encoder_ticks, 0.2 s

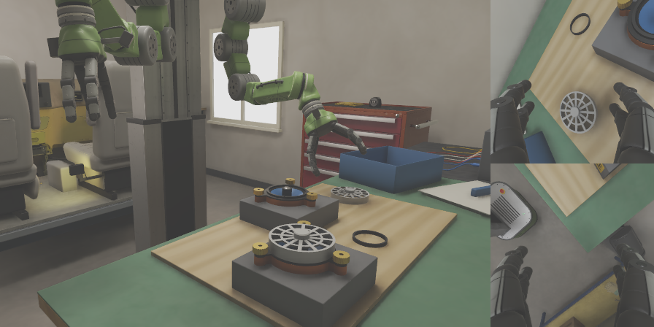R joints 53 -24 96 45 128 149 108, 357 -503 284, 15 2 -99, 78 -61 11, 126, tips 18 -74 147, 18 74 147, -18 74 147, -18 -74 147. L joints -14 -34 56 77 18 -69 62, 539 83 132, 63 -15 -76, -71 -51 -49, 122, tips 18 69 147, 18 -69 147, -18 -69 147, -18 69 147. Torso joints 808. Base. Camera 1002 -805 351, -65 72 -23, 74 67 1
2646,1776,3143,2561,3502,3738,3278,126,18,-74,147,18,74,147,-18,74,147,-18,-74,147,1885,1661,2685,2923,2253,1267,2749,122,18,69,147,18,-69,147,-18,-69,147,-18,69,147,808,0,0,2048

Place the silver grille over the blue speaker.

2645,1777,3143,2561,3501,3738,3278,126,18,-74,147,18,74,147,-18,74,147,-18,-74,147,1939,1646,2664,2927,2246,1380,2963,122,18,70,147,18,-69,147,-18,-69,147,-18,69,147,808,0,0,2048
